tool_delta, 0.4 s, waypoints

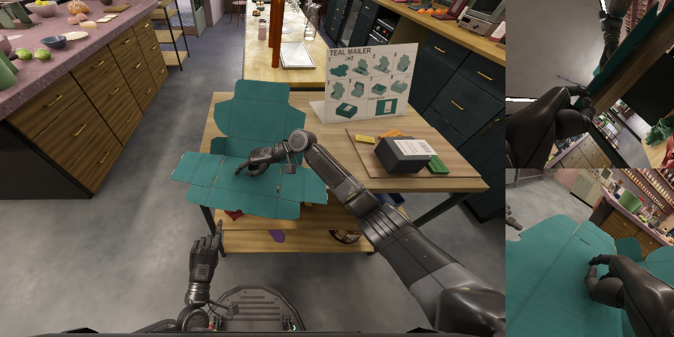R 6 553 426, -19 98 -3, -96 -18 23, 0, tips 33 78 94, 29 112 120, 5 40 64, -10 37 58, -22 37 54. L -129 625 229, -6 44 90, -20 88 -44, 0, tips 32 -78 95, 29 -110 121, 6 -40 64, -9 -38 59, -22 -38 55. Base. Head 0 49. Camera 1399, 0 77 64, 100 0 0

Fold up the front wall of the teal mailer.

R500496508501500500500t500500500i499497502m500500500r500501500l500500500 L509477540504498500500t500500500i500501501m500500500r500500500l500500500 B500500500 E501500
